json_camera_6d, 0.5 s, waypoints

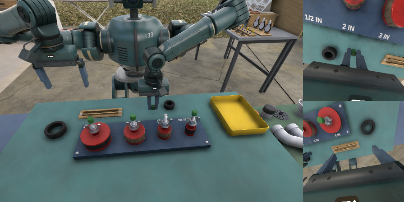R -278 -57 506, -1 76 65, -100 6 -8, 110. L 6 21 632, -1 76 65, -100 6 -8, 16. Base. Camera 473, 1 -76 -65
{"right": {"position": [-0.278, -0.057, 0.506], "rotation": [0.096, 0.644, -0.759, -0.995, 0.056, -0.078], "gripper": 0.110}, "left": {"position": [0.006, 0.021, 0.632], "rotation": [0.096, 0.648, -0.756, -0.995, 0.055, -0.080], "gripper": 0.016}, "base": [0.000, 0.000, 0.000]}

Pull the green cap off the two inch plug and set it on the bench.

{"right": {"position": [-0.278, -0.057, 0.506], "rotation": [0.096, 0.644, -0.759, -0.995, 0.056, -0.078], "gripper": 0.110}, "left": {"position": [0.006, 0.048, 0.654], "rotation": [0.097, 0.646, -0.757, -0.995, 0.055, -0.080], "gripper": 0.000}, "base": [0.000, 0.000, 0.000]}
